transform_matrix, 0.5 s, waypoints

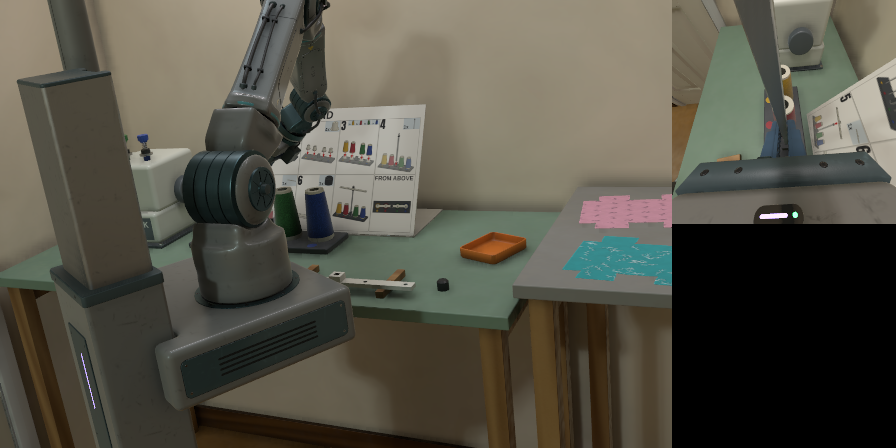R 365 517 169, -35 62 -70, 87 50 1, 9. Base. Camera -426 -1098 595, 49 82 -30, 83 -55 -13
matrix: -0.353 0.868 -0.349 0.365 0.606 0.496 0.622 0.517 0.713 0.008 -0.701 0.169; gripper: 0.009
base: 0.000 0.000 0.000

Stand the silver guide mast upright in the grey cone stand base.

matrix: -0.351 0.868 -0.350 0.365 0.616 0.496 0.612 0.517 0.705 -0.001 -0.709 0.139; gripper: 0.000
base: 0.000 0.000 0.001
